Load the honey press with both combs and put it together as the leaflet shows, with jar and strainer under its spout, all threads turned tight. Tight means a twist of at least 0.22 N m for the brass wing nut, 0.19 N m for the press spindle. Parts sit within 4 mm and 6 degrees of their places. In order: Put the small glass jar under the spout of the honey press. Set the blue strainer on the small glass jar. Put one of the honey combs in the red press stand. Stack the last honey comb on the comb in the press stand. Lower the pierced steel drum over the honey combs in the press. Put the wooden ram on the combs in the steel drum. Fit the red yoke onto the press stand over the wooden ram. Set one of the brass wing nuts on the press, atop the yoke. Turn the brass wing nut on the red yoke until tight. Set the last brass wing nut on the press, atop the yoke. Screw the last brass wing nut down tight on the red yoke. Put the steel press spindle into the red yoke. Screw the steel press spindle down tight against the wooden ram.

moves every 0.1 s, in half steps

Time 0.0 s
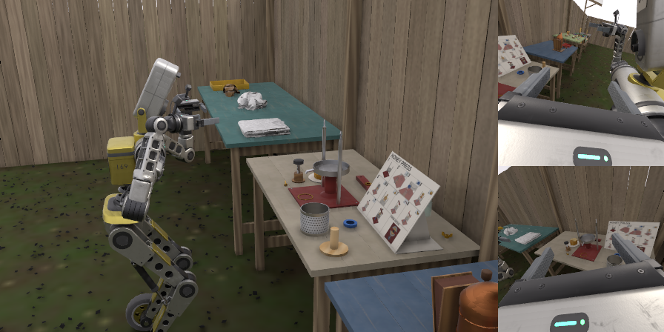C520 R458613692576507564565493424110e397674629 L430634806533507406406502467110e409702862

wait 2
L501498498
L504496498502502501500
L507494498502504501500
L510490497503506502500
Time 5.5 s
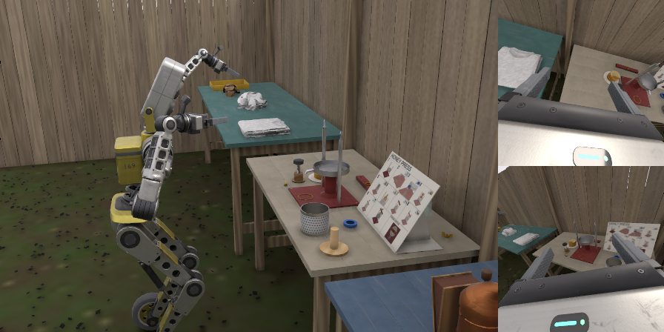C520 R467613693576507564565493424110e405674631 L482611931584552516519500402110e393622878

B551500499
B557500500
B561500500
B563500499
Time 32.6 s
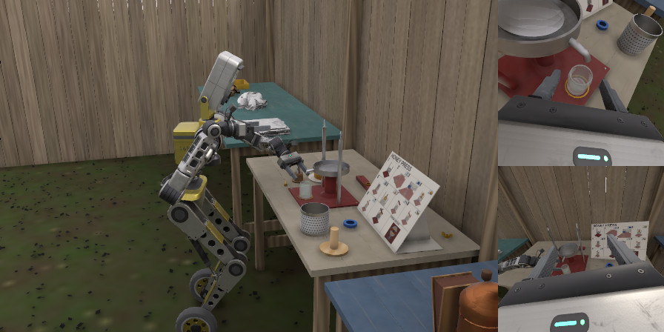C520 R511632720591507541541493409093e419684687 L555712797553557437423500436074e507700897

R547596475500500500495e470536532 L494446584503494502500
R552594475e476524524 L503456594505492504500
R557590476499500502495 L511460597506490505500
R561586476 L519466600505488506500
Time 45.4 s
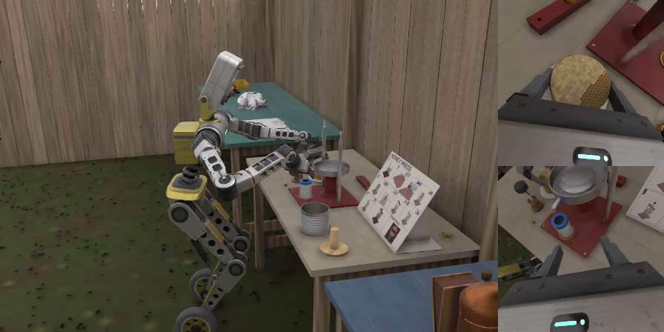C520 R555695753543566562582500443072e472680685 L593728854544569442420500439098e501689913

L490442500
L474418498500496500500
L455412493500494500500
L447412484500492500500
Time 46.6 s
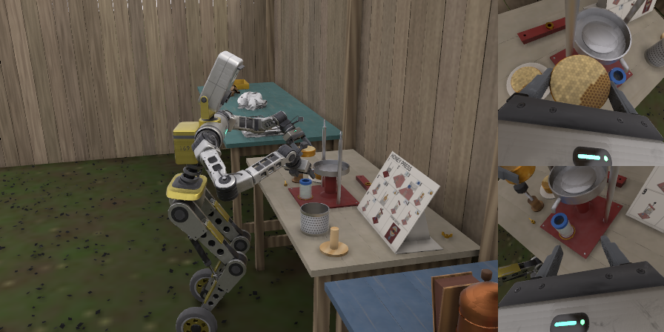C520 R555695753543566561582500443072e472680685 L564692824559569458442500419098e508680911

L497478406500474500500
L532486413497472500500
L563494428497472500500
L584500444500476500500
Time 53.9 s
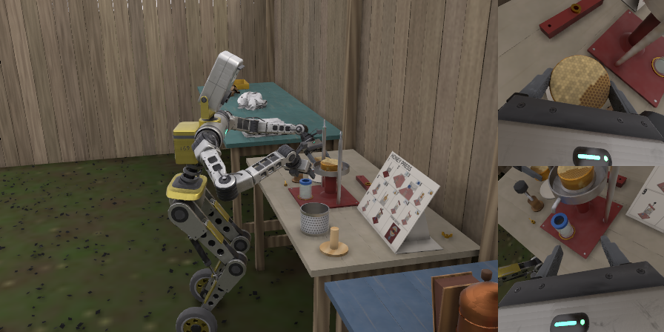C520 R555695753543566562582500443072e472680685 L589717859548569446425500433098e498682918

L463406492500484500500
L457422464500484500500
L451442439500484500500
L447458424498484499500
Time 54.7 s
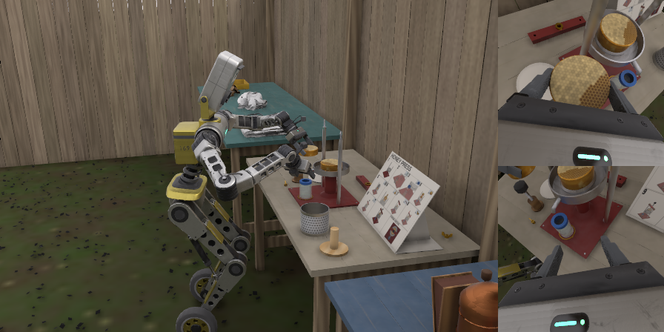C520 R555695753543566562582500443072e472680685 L568694831560569460444501417098e503677916

L455468415500484500500
L473466411499482502500
L497468409499478502500e574488398
L534474417498478499500
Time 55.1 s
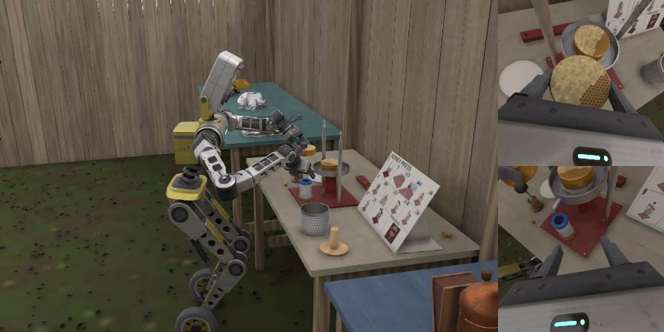C520 R555695753543566561582500443072e472680685 L565687811565569470457501410098e519677897

L564478430498478499500
L583484445499480502500
L591490454500482500500
L592496460500484500500
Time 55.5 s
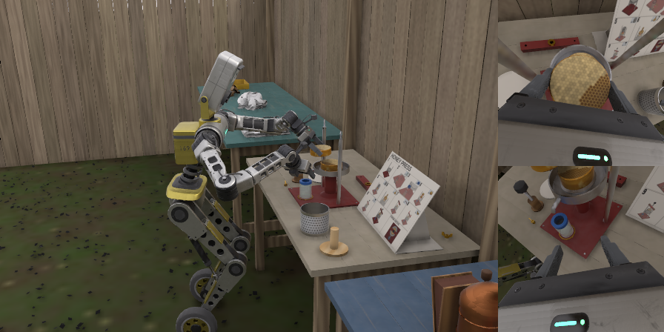C520 R555695753543566561582500443072e472680685 L583684799569569480472501404098e527673877

L584502466498486499500
L553518480498492499500
L522534494
L506526502
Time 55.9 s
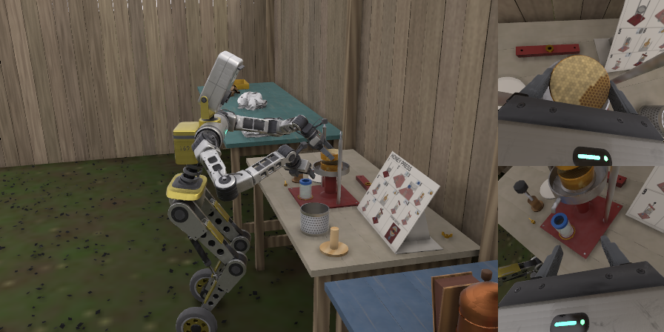C520 R555695753543566561582500443072e472680685 L592689795570569484477501403098e529672868

L502510501
L500500500500500500500
hold
hold
L500502500501500506500
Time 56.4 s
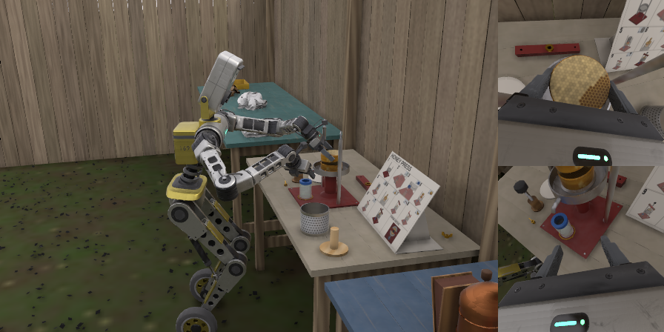C520 R555695753543566562582500443072e472680685 L593689795570570484477500403098e529673868

L498504499504500511500
L498508496504500511500
L498512499501500508500
L499516502501500506500
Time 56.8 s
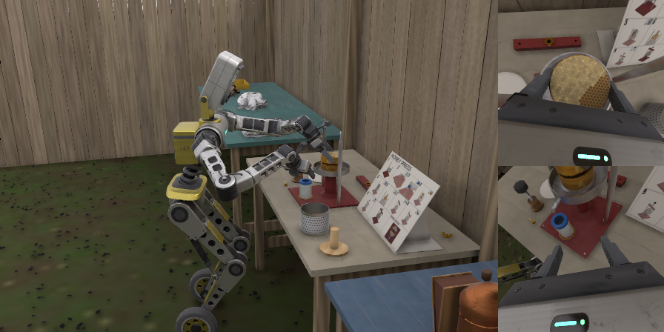C520 R555695753543566562582500443072e472680685 L593692795564575485477501403098e529672866

L500516500500500503512
L500510497
hold
hold
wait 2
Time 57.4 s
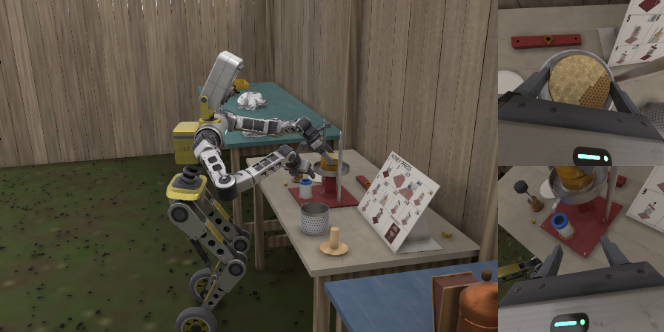C520 R555695753543566562582500443072e472680685 L592694795564576486477501403110e529673866

R503502482500516500485 L490472503
R508504461500534500469 L478442506
R510504437500548500500 L461428511
R512508419499558502495 L447434517500502500500
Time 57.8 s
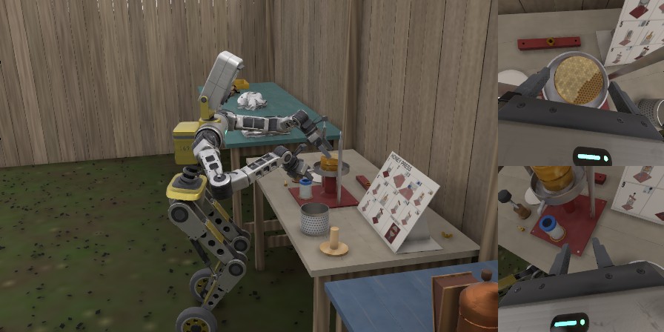C520 R556696745555567550567500426041e466677682 L588683796564575485477501403110e530668867

R509510403499562502500 L426450527500506497500
R506512394500562503500 L409468536500510497500
R506518388500562503500 L411476553500512497500
R505524385499564502500 L426476569500514497500
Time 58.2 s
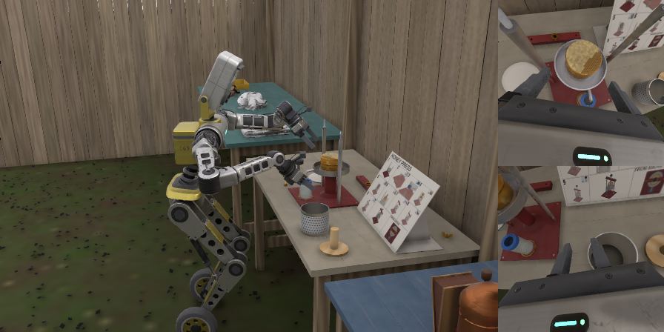C520 R558699722571568520526501404036e455670678 L570674804565574481470501404110e528667879

R502530386498562503500 L454476586498514499500
R500534392500556503500 L480476598498514499500
R500530412500546503500 L495476605500514497500
R499522436499534502500 L502476605500514497500
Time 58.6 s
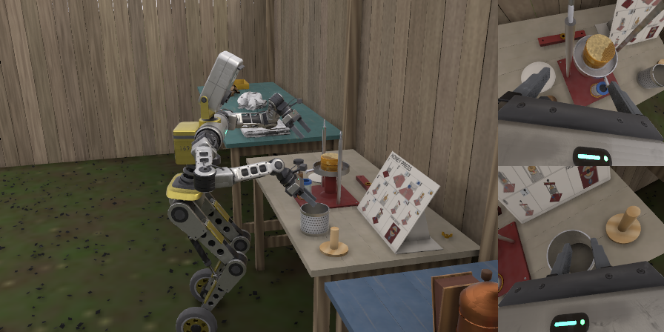C520 R559705699571569489485500401036e452668678 L563669825564572473460501408110e519668900

R499514469500518500500 L505476605498512499500
R499506492 L505476605497512498500
L504474606498512496500
L505474605498512496500
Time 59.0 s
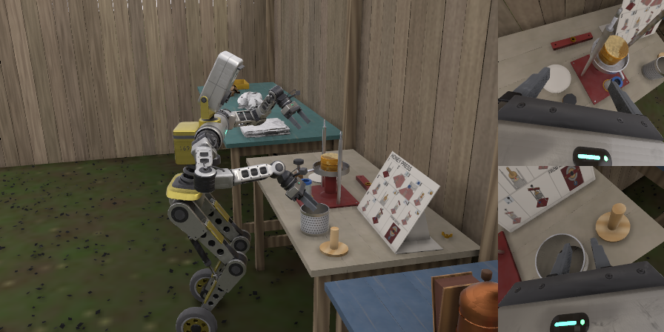C520 R559707695570569484477501403036e452668678 L564663848563570465451500413110e503668919

L505476605500512497500
L505476605500514497500
L505476605498514496500
L505478605498512496500
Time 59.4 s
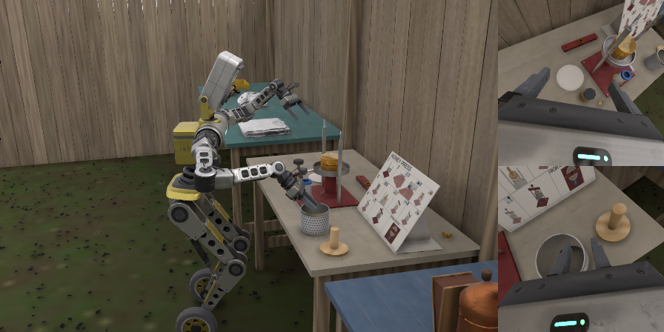C520 R559707695570569484477500403036e452669678 L565658871560568458443500418110e487665930

L509482603500510497500
L514486599500510497500
L515494582498508499500
L512502560500504500500
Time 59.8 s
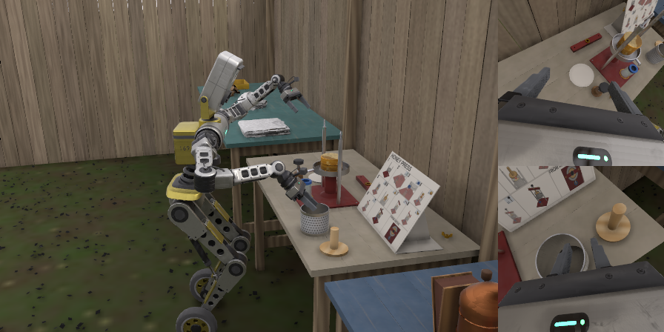C520 R559707695570569484477500403036e452669678 L567655893558566452437500423110e480663933

L508502532
hold
hold
hold
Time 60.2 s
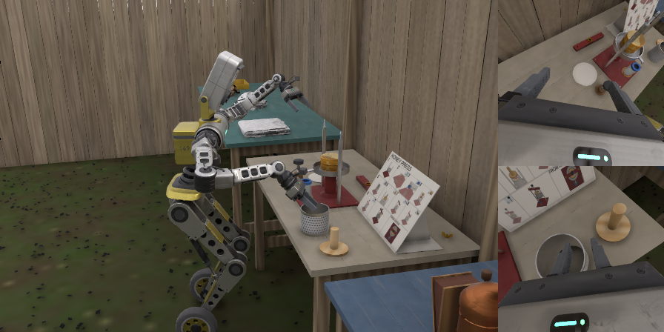C520 R559707695570569484477500403036e452669678 L568655897558566452436500423110e480663932

hold
hold
R501516498499500502500
R501534498
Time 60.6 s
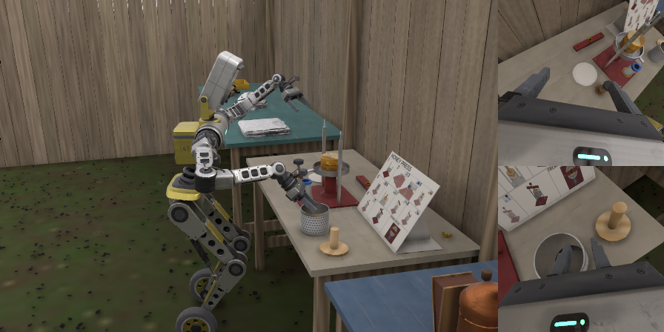C520 R559710695570570483477500403036e453669678 L568655897558566452436500423110e480663932

R503542500
R503538500
R500534500
R498524499
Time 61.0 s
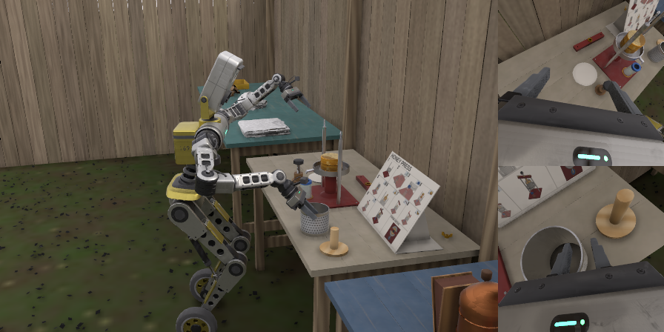C520 R559718695570570483477500403036e453672679 L568655897558566452436500423110e480663932

R498512499
R500504500
hold
R500500500500500500464
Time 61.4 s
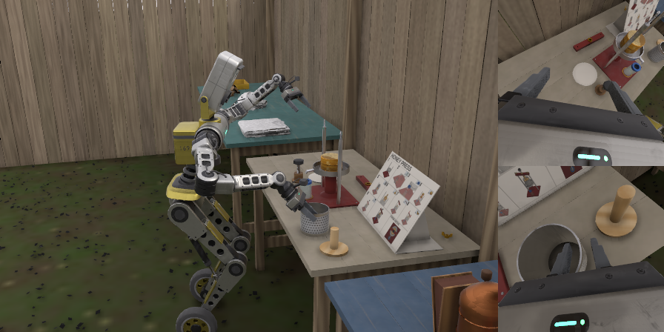C520 R559719694570570483477500403035e453672679 L568655897558566452436500423110e480663932

hold
hold
hold
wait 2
R501470506
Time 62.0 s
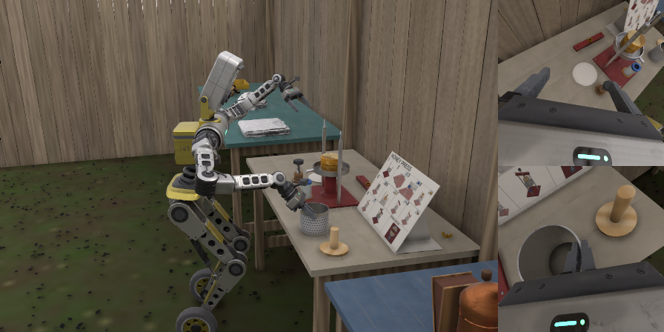C520 R559719695570570483477500403005e453672679 L568655897558566452436500423110e480663932

R503440515500496500500
R510420543501490498500
R511418567501486498500
R514418579501484498500
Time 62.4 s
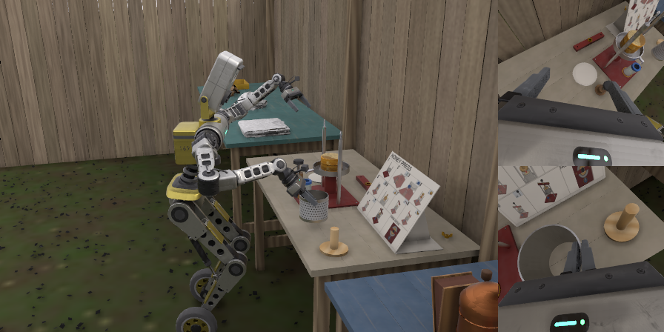C520 R560704703570570487484499401005e457672679 L568655897558566452436500423110e480663932

R515420582501484498500
R516422583501486498500e563512516
R516424583501486498500e573508523
R518428587503486500500e580510531
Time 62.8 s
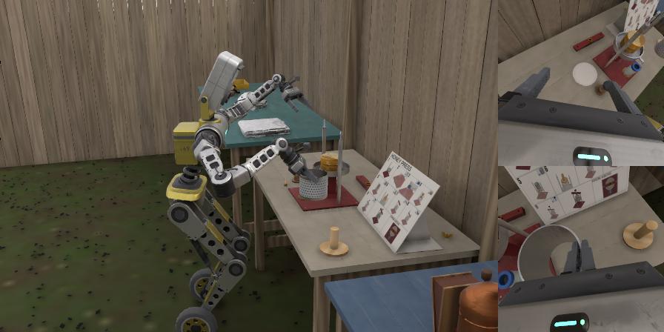C520 R564687721571570495495498400005e471676683 L568655897558566452436500423110e481663932

R520432589504488498500e585500538
R522434590501492498500e590496547
R522436590501492498500e590486554
R522438593503492500500
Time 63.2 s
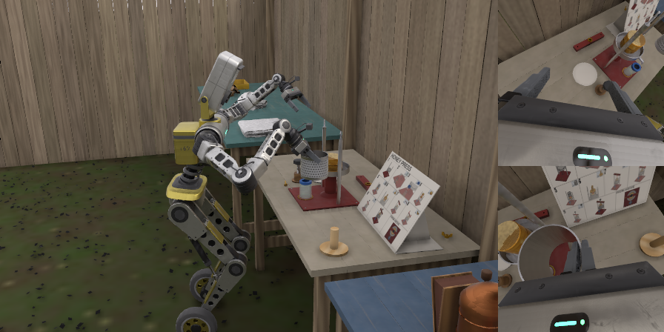C520 R568673741571570501503499400005e491674694 L568655897558566452436500423110e481663932

R523440591503492500500
R529444593504490498500
R538452592502490497500
R553468589501488498500
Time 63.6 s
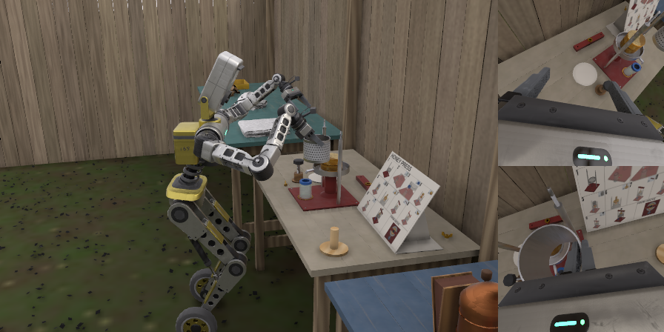C520 R575661762571570506510499400005e507667709 L568655897558566452436500423110e481663932

R566484584503484500500
R578500576503482500500
R580510567501484498500
R561520549501488498500
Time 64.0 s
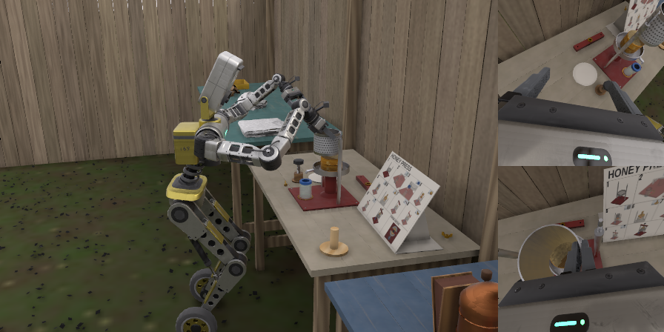C520 R591661779570570515521499402005e516663724 L568655897558566452436500423110e481663932

R536526528501492498500
R517518511503496500500
R504506501503498500500
hold
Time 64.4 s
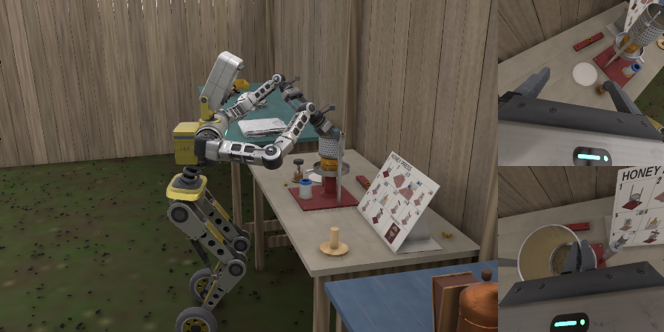C520 R596665783569570517525499403005e517664728 L569655897558566452436500423110e481663932

hold
hold
hold
R502510501504500501500
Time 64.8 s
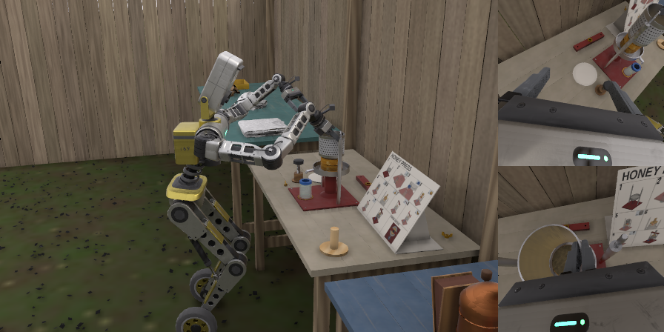C520 R596665783570570518525499403005e517665727 L568655897558566452436500423110e481663932

R502524501506500502500
R500536500
R499538502
R499540502
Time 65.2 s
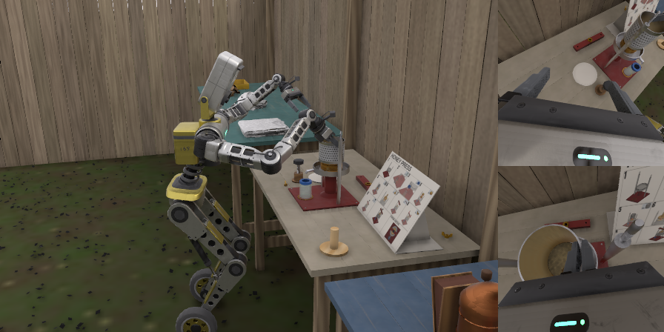C520 R596673783569570519525501403005e516669726 L568655897558566452436500423110e481663932

R500540500
R500538500
R497536500
R497528500
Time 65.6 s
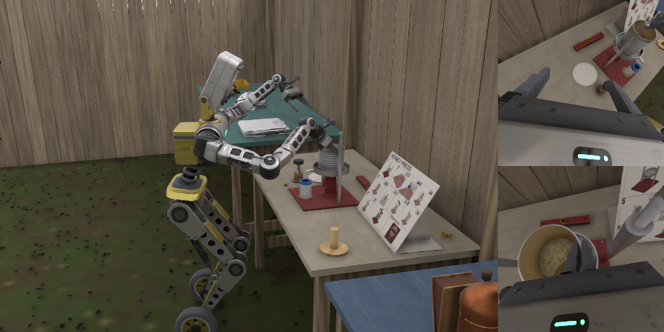C520 R596682783569570519525501403005e514674725 L568655897558566452436500423110e481663932

R498520499
R499508502
hold
R499500502
hold
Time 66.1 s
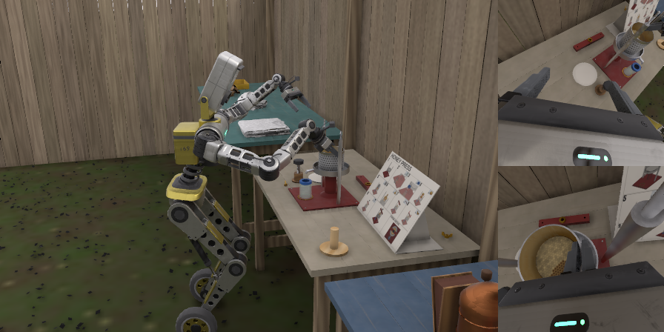C520 R596684783569570519525501403005e514676724 L568655897558566452436500423110e481663932

R500502500500500500523
hold
hold
hold
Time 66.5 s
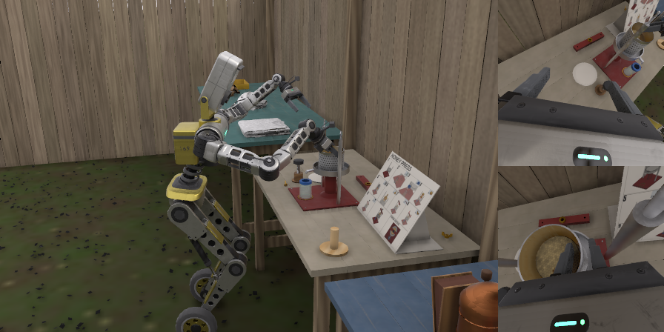C520 R596684783569570519525501403028e514676724 L568655897558566452436500423110e481663932

R500496500
R500470500
R495444496500504500515
R470448480500520500500
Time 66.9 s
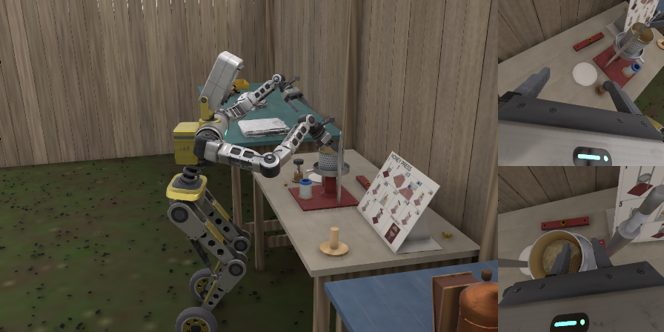C520 R595676782570570516522501402043e515672725 L568655897558566452436500423110e481663932

R446466458501536498520
R433492436500546497500
R432512412498550499503
R446528403500538500500e463496433
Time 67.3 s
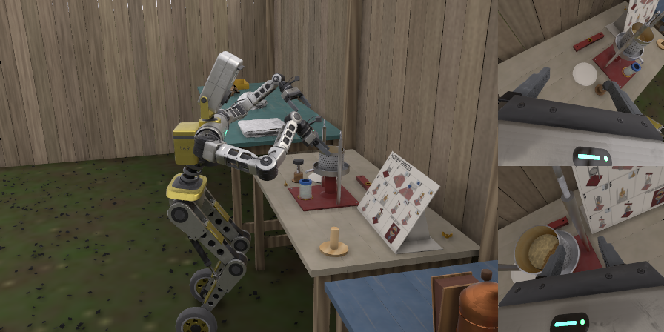C520 R581675768573569493490501401062e512673718 L568655897558566452436500423110e481663932

R464536396500528500500e451494422
R473538391500522500500
R478538394499518502500
R481536394499516502500
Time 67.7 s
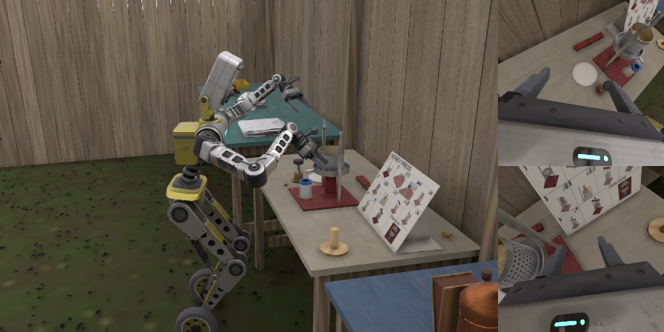C520 R576683744571568482474501403062e500674702 L568655897558566452436500423110e481663932

R481536394500516500500
R483538394498516499500
R485540395498518499500
R488540395500518500500
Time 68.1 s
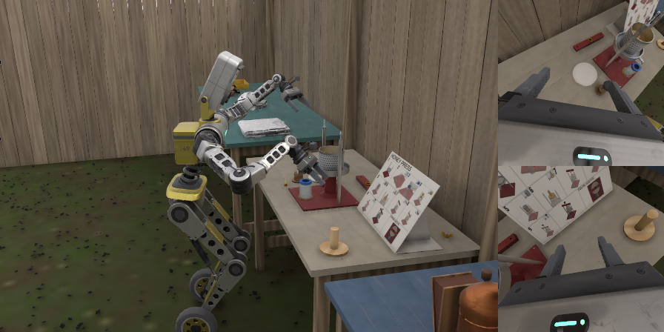C520 R572692720568568472462501408062e485676690 L568655897558566452436500423110e481663932

R489540396500518500500
R489542396500520500500
R492544395498520499500
R494544397498520499500
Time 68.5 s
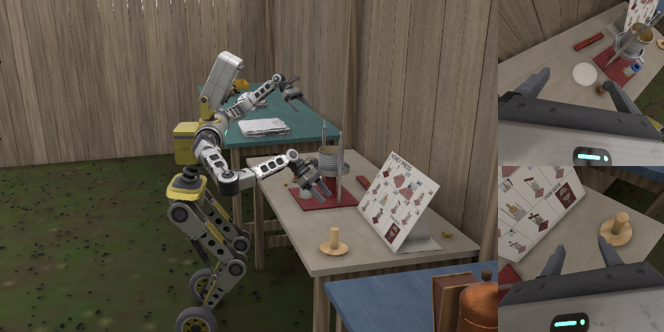C520 R570702697563567462448501414062e474675684 L568655897558566452436500423110e481663932

R494544397500520500500e470492487
R493544398500520500500
R493542401498520499500
R494534420497516500500
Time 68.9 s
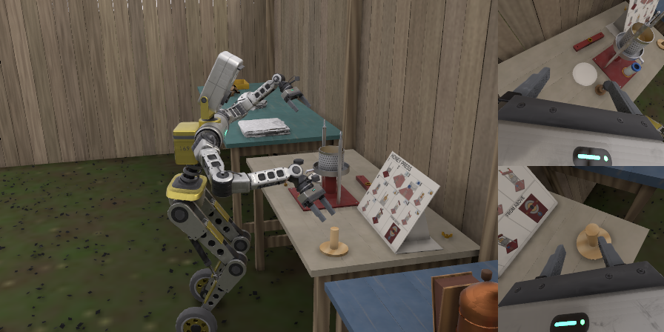C520 R569711675557567453436500423062e468675682 L568655897558566452436500423110e481663932

R497524442499510502500
R499512472500506500500
R499504492
hold
hold
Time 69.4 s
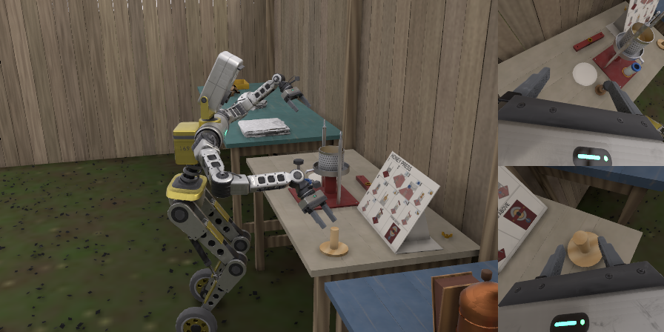C520 R569714669555567451433500426062e468675682 L568655897558566452436500423110e481663932

R512520491
R525540481
R528550476
R526546477498498499500
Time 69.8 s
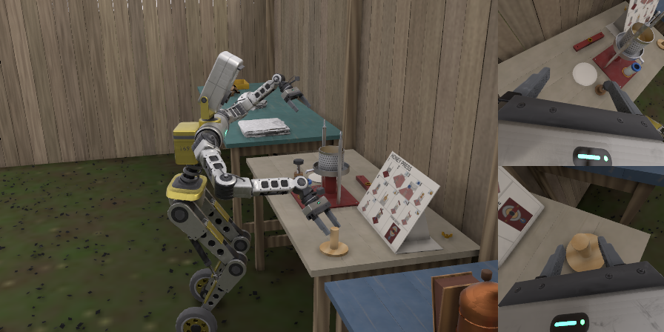C520 R573721666555567451433500426062e471679684 L568655897558566452436500423110e481663932

R522538482
R515530487
R508516493
hold
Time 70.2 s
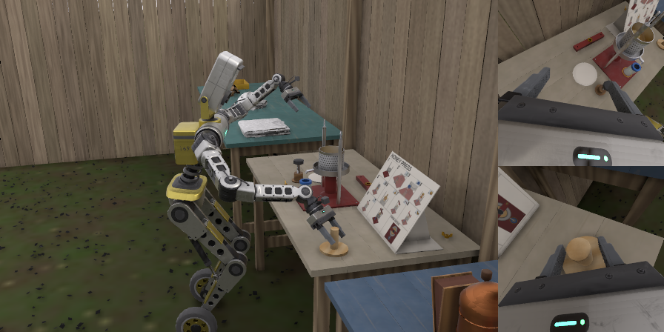C520 R577727663556567451434500425062e474682686 L568655897558566452436500423110e481663932

hold
R500500500500500500460
R498500499500500500460
R500500500500500500460
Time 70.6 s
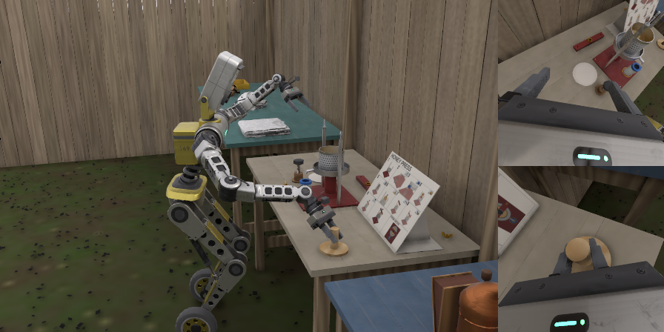C520 R576727662556567451434500425031e474682686 L568655897558566452436500423110e481663932

R500500500500500500469
hold
hold
R501472506500498500500
R499444517500494500500
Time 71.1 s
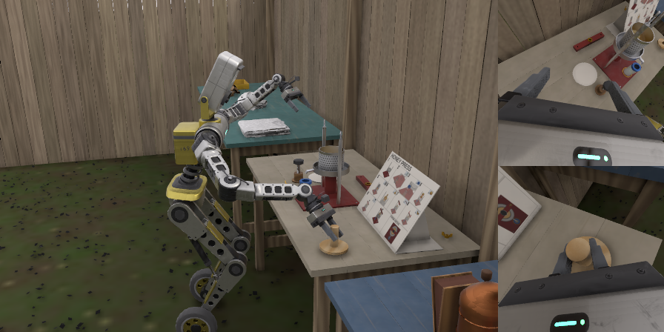C520 R577723663556567451435500424031e474681686 L568655897558566452436500423110e481663932

R499432547500480500500
R499436577500466500500
R499436590500462500500
R499436593500460500500e484470488
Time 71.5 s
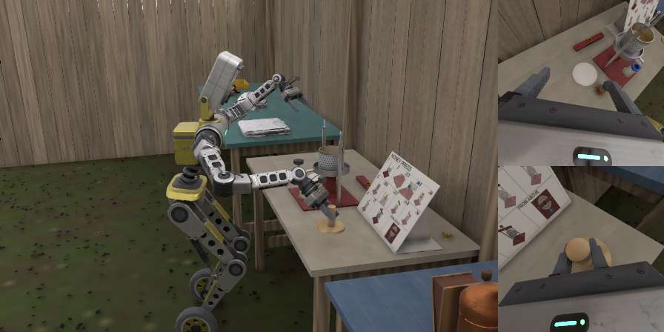C520 R576709680566567466455500411031e470676683 L568655897558566452436500423110e481663932

R499436596500460500500
R497438596502460501500
R497440596502462501500
R498440594501466498500
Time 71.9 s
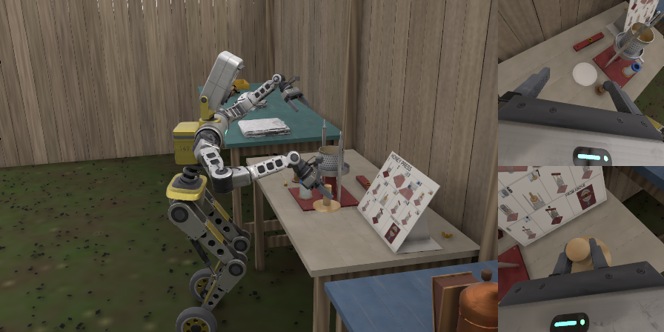C520 R575695701573567487483500401031e469671681 L568655897558566452436500423110e481663932

R499442596501472498500
R498444597500474500500
R498446597500478500500
R501448597500484500500
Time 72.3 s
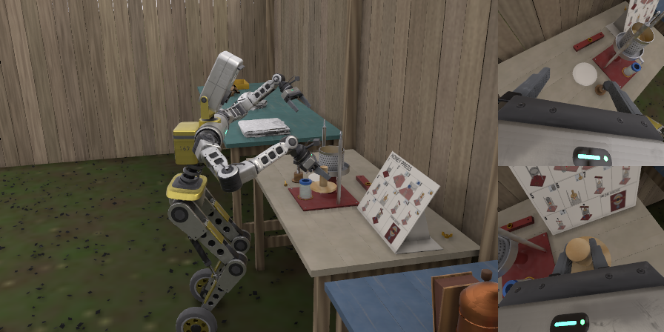C520 R575683723574567501501500400031e475670684 L568655897558566452436500423110e481663932

R501450597500488500500
R501450597500490500500e563488533
R501452597e566482539
R503456598
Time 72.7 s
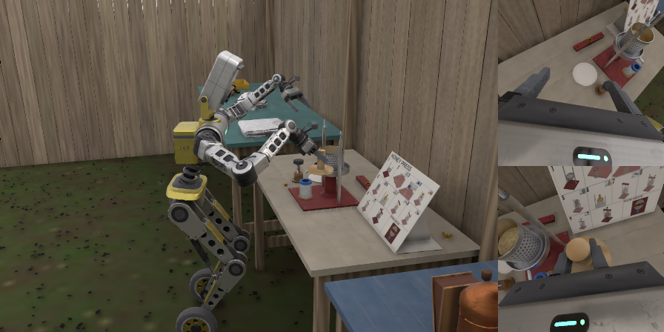C520 R575673744574567505507500400031e489668691 L568655897558566452436500423110e480663933

R503458598
R504458596501502498500
R505458598
R509460600500498500500
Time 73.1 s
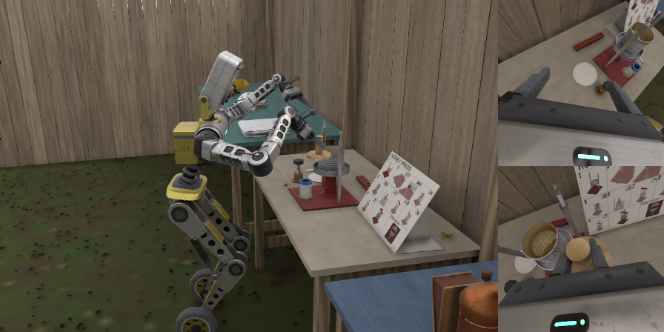C520 R576664766574567505506500400031e505663705 L568655897558566452436500423110e480663932

R519466600500486500500
R530476599500474500500
R544490590501462498500
R552500580501452498500
